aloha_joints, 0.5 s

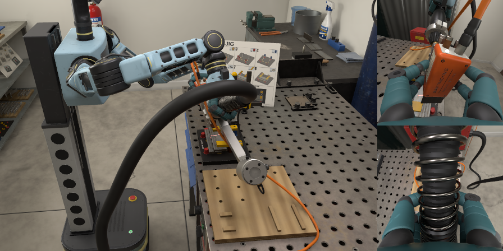R joints 136 59 -125 86 -106 99 10, 529 -509 283, 17 -58 -80, -98 -13 -11, 0, tips 18 -8 125, 19 4 125, -19 4 124, -19 -8 127. L joints 45 -9 -32 79 76 -65 51, 499 -215 215, -1 -98 -22, -99 -3 14, 46, tips 16 37 131, 19 -25 129, -19 -37 130, -19 26 130. Torso joints 671. Base. Camera 338 -1333 777, 8 85 -53, 100 -10 -1
[0.782, -0.163, -0.566, 1.377, 1.318, -1.132, 0.887, 0.41, 0.016, 0.037, 0.131, 0.019, -0.025, 0.129, -0.019, -0.037, 0.130, -0.019, 0.026, 0.130, 2.376, 1.027, -2.181, 1.503, -1.854, 1.730, 0.180, 0.00, 0.018, -0.008, 0.125, 0.019, 0.004, 0.125, -0.019, 0.004, 0.124, -0.019, -0.008, 0.127, 0.671, 0.000, 0.000, 0.000]

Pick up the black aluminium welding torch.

[0.806, -0.203, -0.529, 1.211, 1.480, -1.178, 0.834, 0.27, 0.019, 0.002, 0.119, 0.017, 0.009, 0.114, -0.021, 0.013, 0.109, -0.021, -0.010, 0.113, 2.401, 1.022, -2.166, 1.539, -1.868, 1.761, 0.188, 0.00, 0.019, 0.002, 0.120, 0.019, -0.017, 0.111, -0.019, -0.014, 0.112, -0.019, 0.012, 0.113, 0.672, 0.000, 0.000, 0.000]
